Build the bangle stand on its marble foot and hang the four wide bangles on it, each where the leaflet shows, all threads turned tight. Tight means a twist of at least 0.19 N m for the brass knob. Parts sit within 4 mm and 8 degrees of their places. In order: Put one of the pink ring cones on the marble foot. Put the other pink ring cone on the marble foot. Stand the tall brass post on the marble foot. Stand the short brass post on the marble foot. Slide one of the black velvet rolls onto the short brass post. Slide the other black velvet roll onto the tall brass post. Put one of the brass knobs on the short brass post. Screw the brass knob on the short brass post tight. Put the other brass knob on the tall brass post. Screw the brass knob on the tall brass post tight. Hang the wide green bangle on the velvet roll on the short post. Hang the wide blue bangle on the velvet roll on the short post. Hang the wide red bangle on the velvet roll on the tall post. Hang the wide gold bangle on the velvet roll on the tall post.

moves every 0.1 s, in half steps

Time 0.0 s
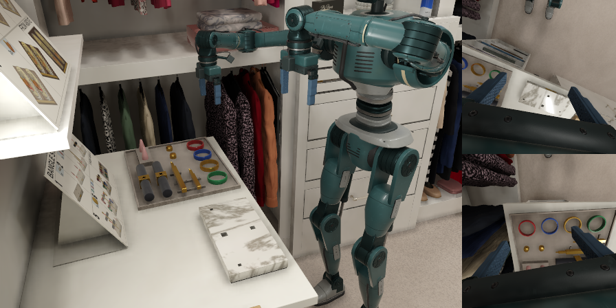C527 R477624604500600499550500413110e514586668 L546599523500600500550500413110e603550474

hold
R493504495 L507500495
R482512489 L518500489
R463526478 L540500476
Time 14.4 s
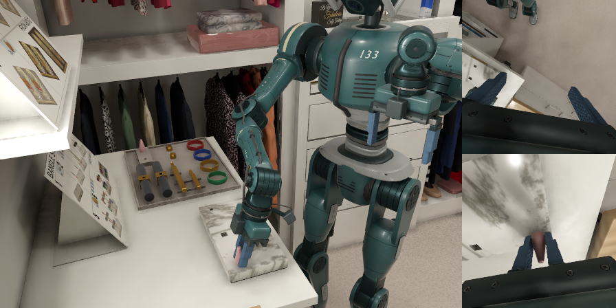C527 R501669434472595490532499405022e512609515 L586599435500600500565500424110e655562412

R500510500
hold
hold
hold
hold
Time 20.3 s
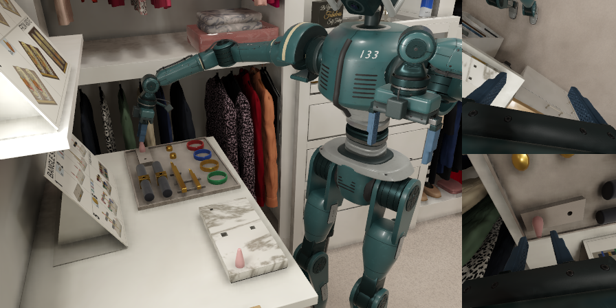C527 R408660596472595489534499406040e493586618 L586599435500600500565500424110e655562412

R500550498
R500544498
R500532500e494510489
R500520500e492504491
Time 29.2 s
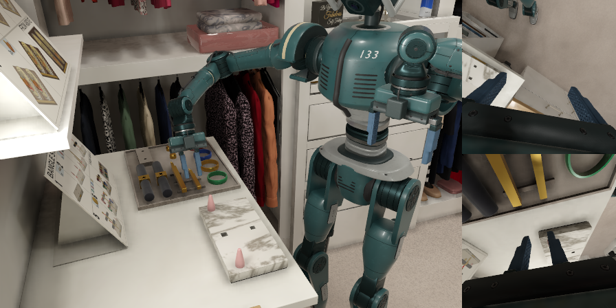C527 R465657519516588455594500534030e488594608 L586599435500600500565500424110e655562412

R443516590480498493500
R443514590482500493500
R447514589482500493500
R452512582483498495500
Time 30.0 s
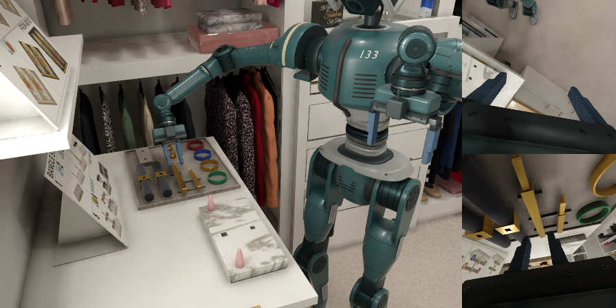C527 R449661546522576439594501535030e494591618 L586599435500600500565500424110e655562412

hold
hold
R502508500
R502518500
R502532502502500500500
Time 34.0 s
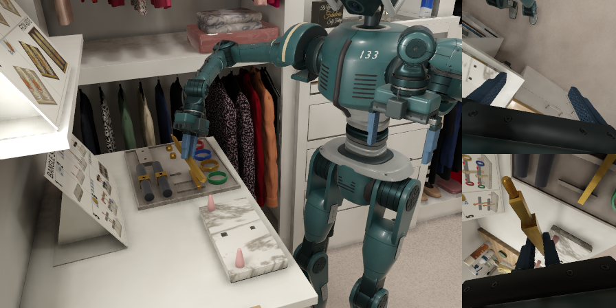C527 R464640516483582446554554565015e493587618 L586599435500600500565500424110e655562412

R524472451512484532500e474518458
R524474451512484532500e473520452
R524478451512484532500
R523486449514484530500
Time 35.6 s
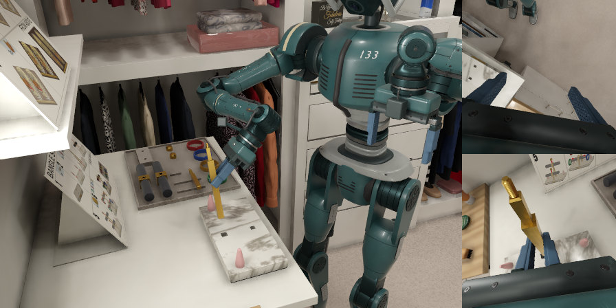C527 R486637472433568470475517595015e484604552 L586599435500600500565500424110e655562412

R523512459520490519500
R517516470517492513500
R511516480512494510500
R506516489
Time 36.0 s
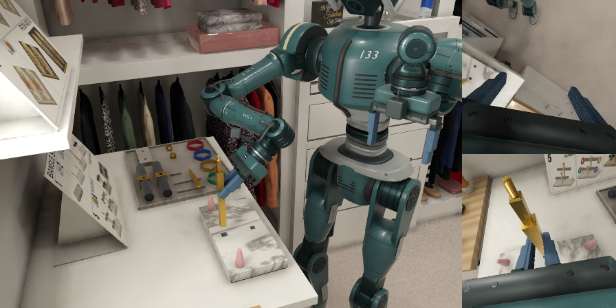C527 R489640465427564475468501595015e488604541 L586599435500600500565500424110e655562412

R503514495
hold
R500502500500500500500
hold
hold
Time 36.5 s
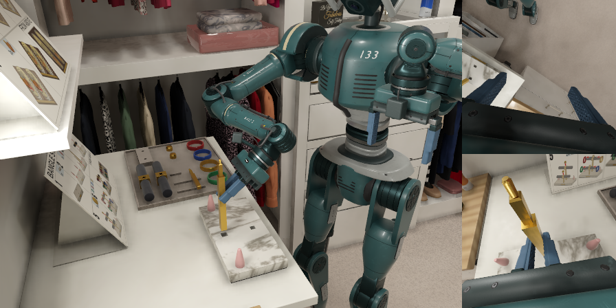C527 R490642464427564475468500595015e488604540 L586599435500600500565500424110e655562412

R500500500
R500504500
R500508500
R502510500
R502510500
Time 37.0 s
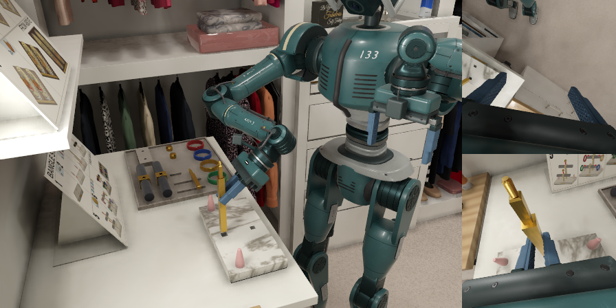C527 R490644464427564475468500595015e489605540 L586599435500600500565500424110e655562412

R500508500
R500508500
R500510502
R502510502
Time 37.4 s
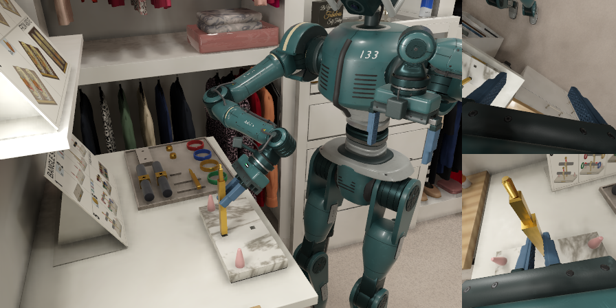C527 R490646464427564475468500595015e489606540 L586599435500600500565500424110e655562412

R500508500
R500510500
R500510500
R500512500
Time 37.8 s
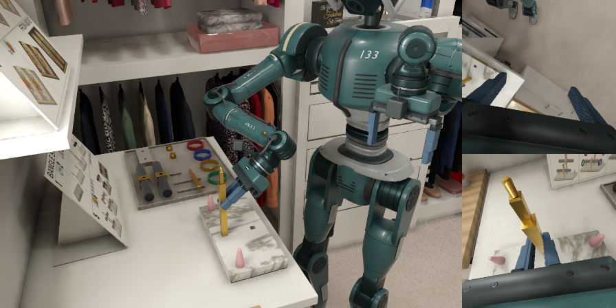C527 R490648464427564475468501595015e489607541 L586599435500600500565500424110e655562412

R500510500
R500510500
R500510500
R500510500
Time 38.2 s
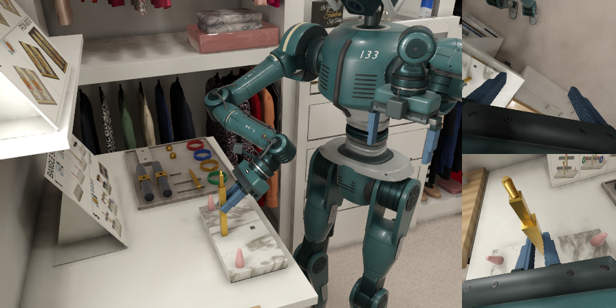C527 R490650464427564475468500595015e490608541 L586599435500600500565500424110e655562412

R500510500
R500510500
R500510500
R500508500
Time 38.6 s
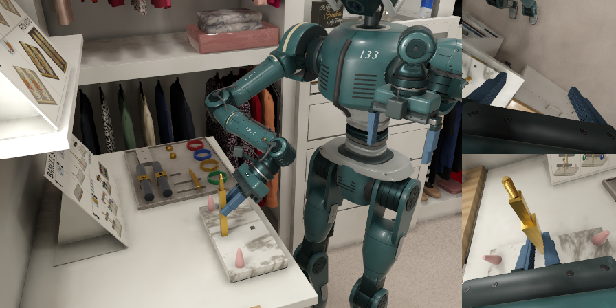C527 R490652464427564475468500595015e490609541 L586599435500600500565500424110e655562412

hold
hold
R500502500500500500512
hold
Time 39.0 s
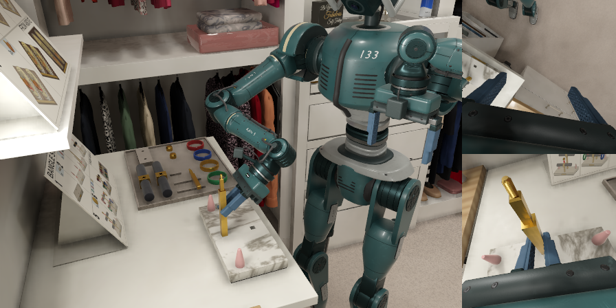C527 R490653464427564475468500595020e490609541 L586599435500600500565500424110e655562412

hold
hold
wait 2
R507494503
R513488506
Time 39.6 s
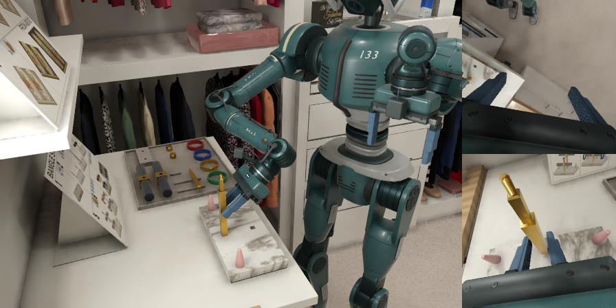C527 R490653464427564475468500595027e490609541 L586599435500600500565500424110e655562412

R526476507
R535470512
R537468522497502496500
R534474530492504491500
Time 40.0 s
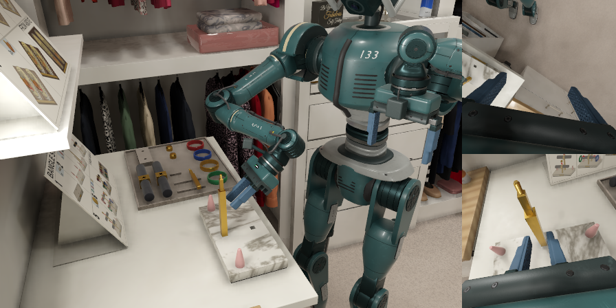C527 R497647467428564474468502595027e490608540 L586599435500600500565500424110e655562412

R521486539487508486500
R508498545483512483500
R499508551478514478500
R496512554475514474500
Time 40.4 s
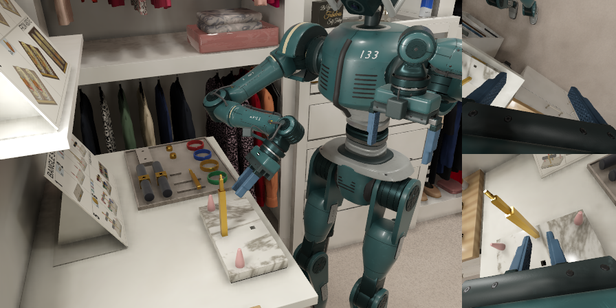C527 R500646477434570471476517596027e488611550 L586599435500600500565500424110e655562412

R494512556477516474500
R492514556479518473500
R492514554479518473500
R491514550480518471500
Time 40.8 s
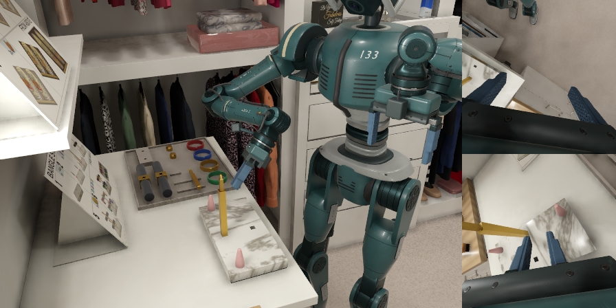C527 R498648488445576466494537593027e486614569 L586599435500600500565500424110e655562412

R486512545480516471500
R481514540480518471500
R478514537482518471500
R476512537484518470500
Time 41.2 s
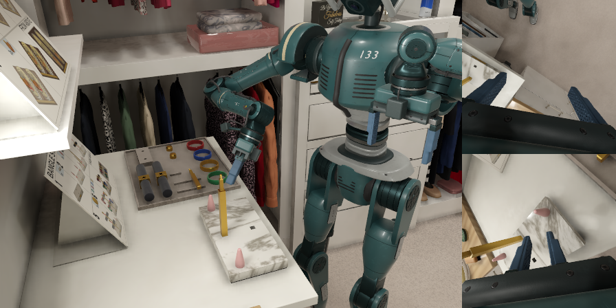C527 R494651497458582461515549586027e487611587 L586599435500600500565500424110e655562412

R475512541486520470500
R474512547486520470500
R478512555486520470500
R480512559488520470500
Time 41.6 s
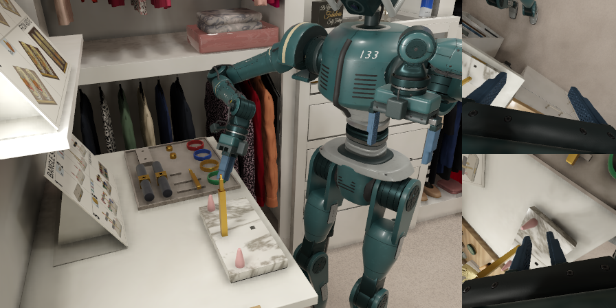C527 R489654507470586458538551577027e489604604 L586599435500600500565500424110e655562412

R482512558490520469500
R482512556490520469500
R478512549492522467500
R471512544494522467500
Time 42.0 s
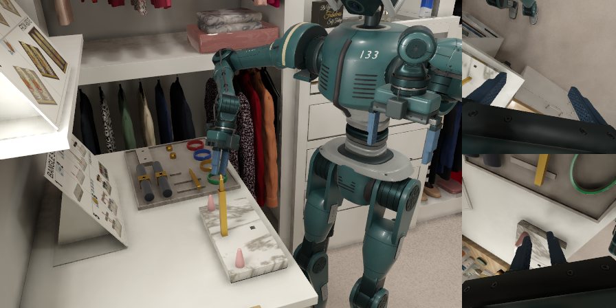C527 R485656519484588455561545566027e494592617 L586599435500600500565500424110e655562412

R465512541494520469500
R461510540494520469500
R462510537496522468500
R462512535498522466500
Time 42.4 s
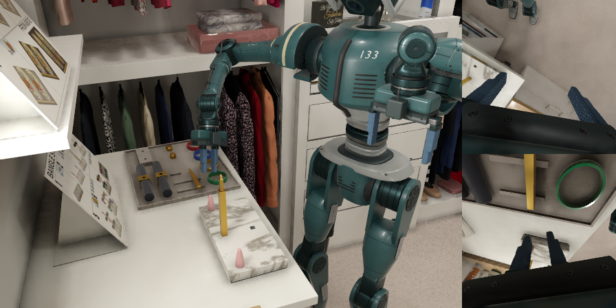C527 R477658527498588453579530553027e496586622 L586599435500600500565500424110e655562412

R460512536498522466500
R462510535500520467500
R466508535501518471500
R471508528502516475500
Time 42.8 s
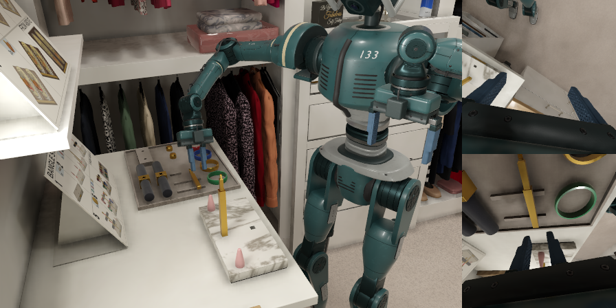C527 R469660535512587452591510540027e496585622 L586599435500600500565500424110e655562412

R479506520503512481500
R488504512502506487500
R493502507
R498500502
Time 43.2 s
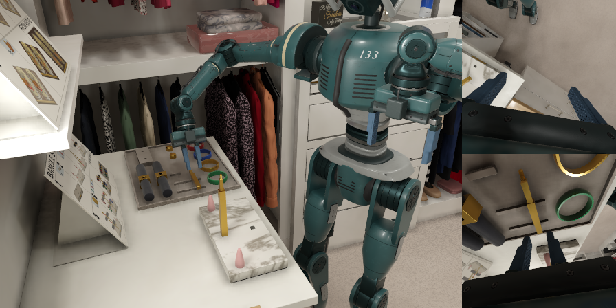C527 R465661538518586452594500535027e496587621 L586599435500600500565500424110e655562412

R500500500500502500500
hold
hold
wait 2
R500508500
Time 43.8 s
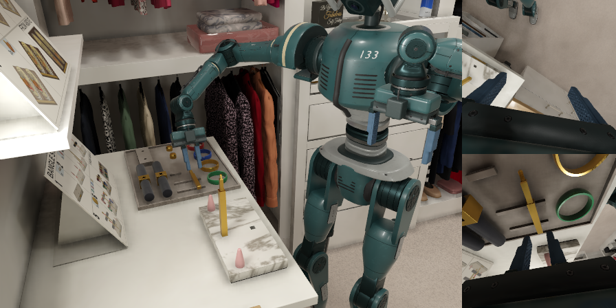C527 R465661538517586451594500534027e496587621 L586599435500600500565500424110e655562412

R500518500
R500532500
R500540498
R500544498
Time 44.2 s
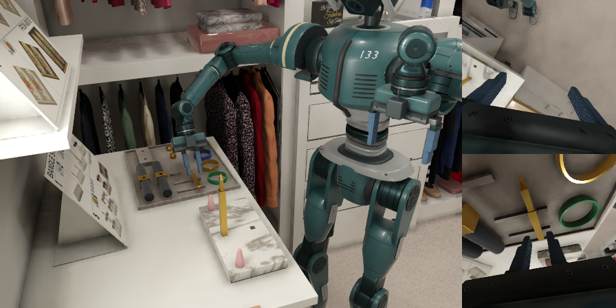C527 R465667538518586451594500534027e495590620 L586599435500600500565500424110e655562412

R500538500
R500528500
R500518500e495502493
R500508500
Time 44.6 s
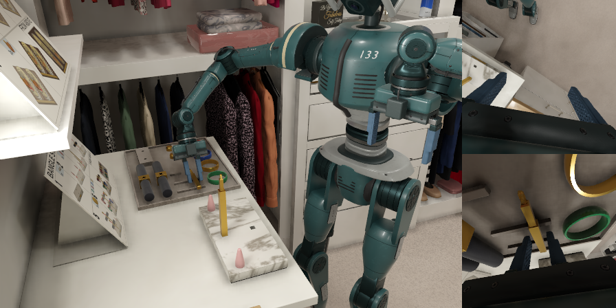C527 R465674538518586451594500534027e495592618 L586599435500600500565500424110e655562412

hold
hold
R500500500500500500473
hold
hold
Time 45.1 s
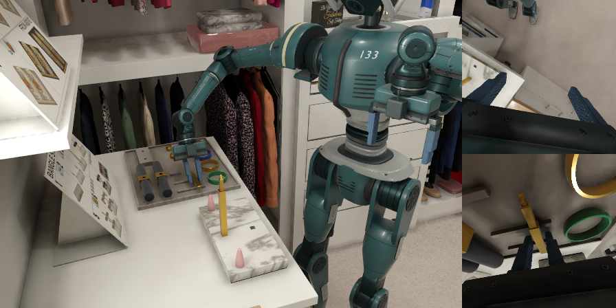C527 R465674538517586451594500534018e494592618 L586599435500600500565500424110e655562412

hold
hold
hold
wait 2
R500488500
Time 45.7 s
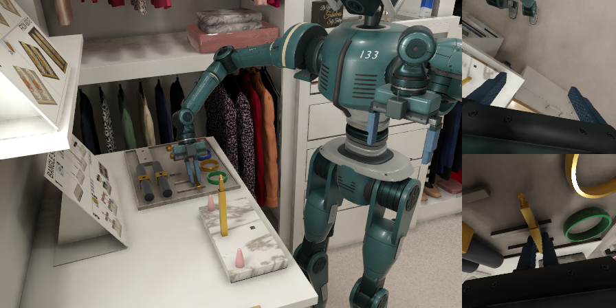C527 R465674538517586451594500534012e494592618 L586599435500600500565500424110e655562412

R500474500
R500454500
R502440500
R503434495500504498500
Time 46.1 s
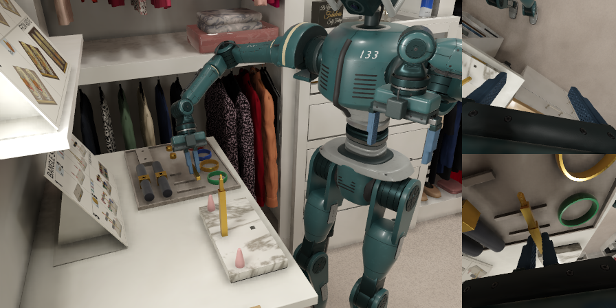C527 R465663538517586451594501534012e495588620 L586599435500600500565500424110e655562412

R507444493501510494500
R511460484500520488500
R514474475501526482500
R517482470500530478500
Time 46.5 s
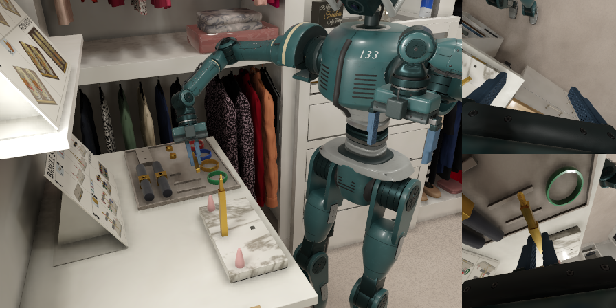C527 R468655534518584449598490519012e496585622 L586599435500600500565500424110e655562412

R519484470500532478500
R519484472500532478500
R519484472502532477500
R519484470502532477500
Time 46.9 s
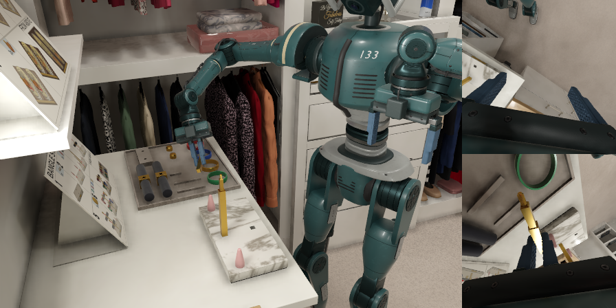C527 R472652528520582445596473495012e495586621 L586599435500600500565500424110e655562412

R519484470502530477500
R517484472502530477500
R519484472502530477500
R519484470502530475500
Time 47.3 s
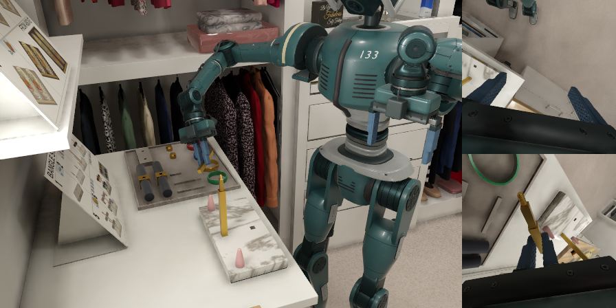C527 R476649521521579442587458474012e495587620 L586599435500600500565500424110e655562412

R519484470502530475500
R519484472502530475500
R519484472502530475500
R519484470501530473500
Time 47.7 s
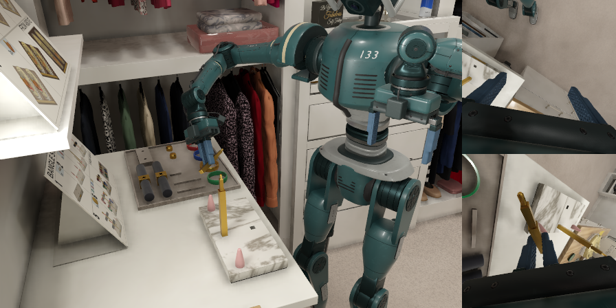C527 R481645515522576439570444455012e494588618 L586599435500600500565500424110e655562412

R519484470503530473500
R519484472503530473500
R519484472504528475500
R519484472501528473500
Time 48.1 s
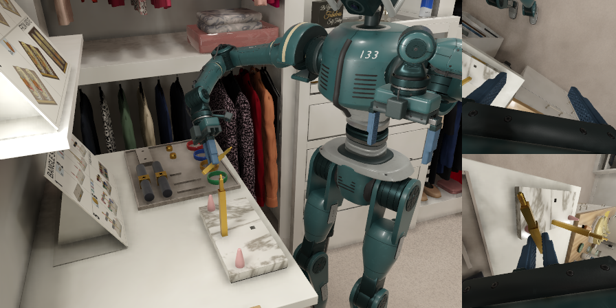C527 R485642509523573436546434441012e492590616 L586599435500600500565500424110e655562412

R519484472501528473500
R519488472503528473500
R519492472503528473500
R519496470503528471500
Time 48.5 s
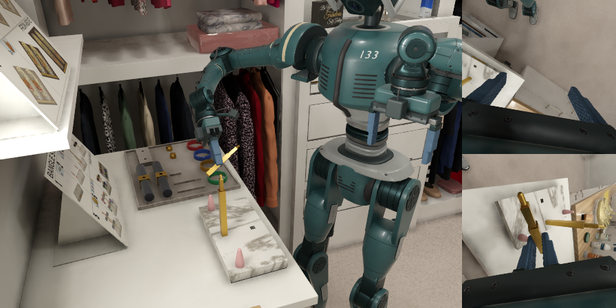C527 R489640503524570432519428433012e491592614 L586599435500600500565500424110e655562412

R519502470503526471500
R521508470503526471500e490510481
R519510470503526471500
R519508470503526471500
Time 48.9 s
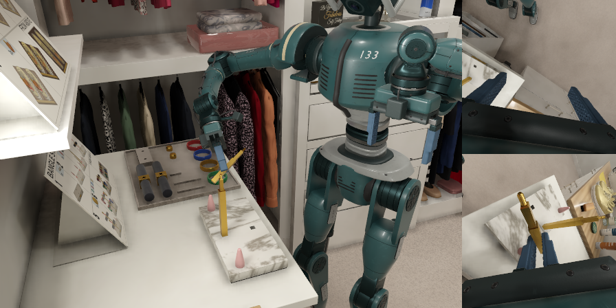C527 R493641497525566429490429430012e489594610 L586599435500600500565500424110e655562412

R519510472505526471500
R521510472505526471500
R521510470502526469500
R521510470502524469500
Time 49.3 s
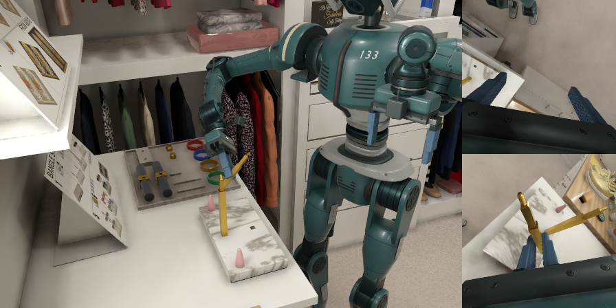C527 R497644490526562426462437433012e488598606 L586599435500600500565500424110e655562412

R519510472504524469500
R519508472504524469500
R519510470504524469500
R519510470504524469500
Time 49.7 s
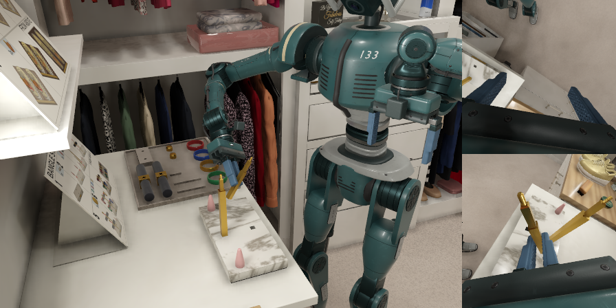C527 R501646484527559424437451440012e487603601 L586599435500600500565500424110e655562412

R519510470504524469500
R521508470504522469500
R521508472504522469500
R519510472504522469500
